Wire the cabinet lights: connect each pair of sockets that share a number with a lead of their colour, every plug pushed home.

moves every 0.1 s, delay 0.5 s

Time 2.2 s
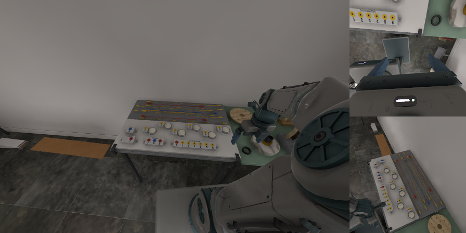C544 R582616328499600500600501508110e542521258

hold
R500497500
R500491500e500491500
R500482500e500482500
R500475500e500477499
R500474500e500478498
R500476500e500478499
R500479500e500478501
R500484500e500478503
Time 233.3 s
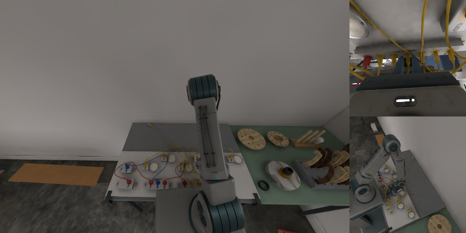C544 R545683305499574433600500499021e524553337

R483470524513495505500
R477474528515493506500
R471481534516493507500
R466488539516493507500
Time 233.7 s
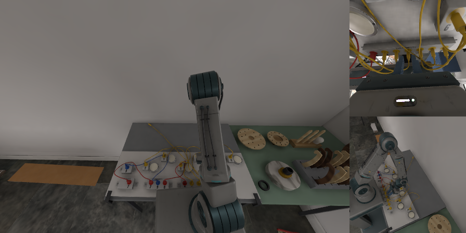C544 R544675312499577436600502501021e523546329

R463491543516493507500
R461493544516493507500
R461494544516493507500
R462495544515493507500e493500497
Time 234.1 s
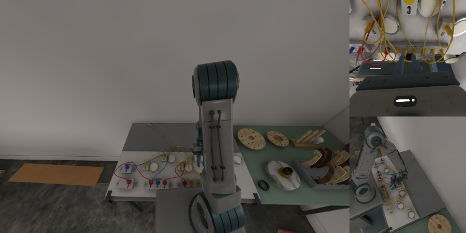C544 R534664324497588453599509511021e524533313

R461496544515493507500e492502501
R460497544515494507500e493503504
R461498545516494507500e495504507
R461498545516493507500e495506510
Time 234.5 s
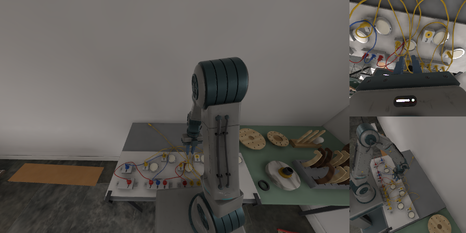C544 R518661342492596473596514524021e523531307

R461499545516493507500e496508513
R461500545516493508500e497509516
R461501545516494508500
R461501545516494507500
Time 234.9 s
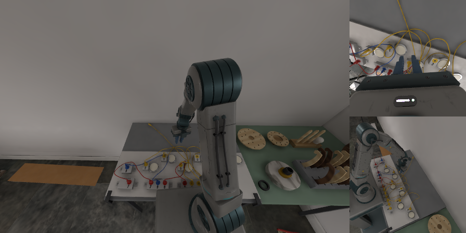C544 R502659360484599493592517536021e520532309

R461503544516493507500
R462506544516493507500
R463509544515494507500
R464513543515494507500
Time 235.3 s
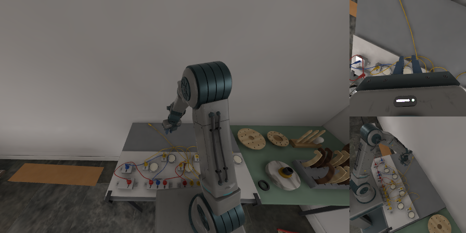C544 R485659379474596513586516549021e518536315

R464516542515494506500
R466519541514494506500
R468522538513494506500
R473525534512495506500
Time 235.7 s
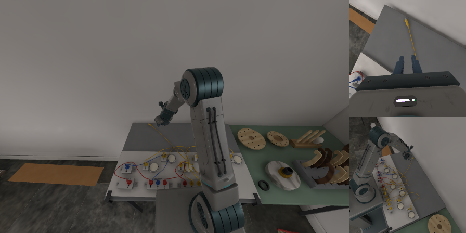C544 R469662397463588530579512560021e519544326

R478526529511496505500
R482527523509497504500
R487525517507498503500
R492520512505498503500
